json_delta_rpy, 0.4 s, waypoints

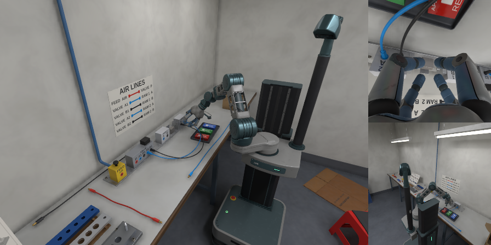R -12 -561 112, 21 -56 -80, 87 -27 41, 34, tips 0 -26 158, 27 0 158, 0 27 157, -27 0 157. Base. Camera 1150 93 822, -76 -45 -47, -51 86 -1

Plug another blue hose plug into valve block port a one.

{"arm": {"position": {"x": 135.1, "y": 68.6, "z": 3.7}, "rotation": {"roll": 0.8, "pitch": -0.4, "yaw": 25.3}, "thumb": {"thumb_x": 0.0, "thumb_y": 0.1, "thumb_z": 0.0}, "index": {"index_x": 0.4, "index_y": 0.0, "index_z": 0.4}, "middle": {"middle_x": 0.0, "middle_y": 0.2, "middle_z": 0.1}, "ring": {"ring_x": -0.6, "ring_y": 0.0, "ring_z": 0.1}}, "base": {"forward": -0.1, "left": 0.0, "turn_left": 0.0}}
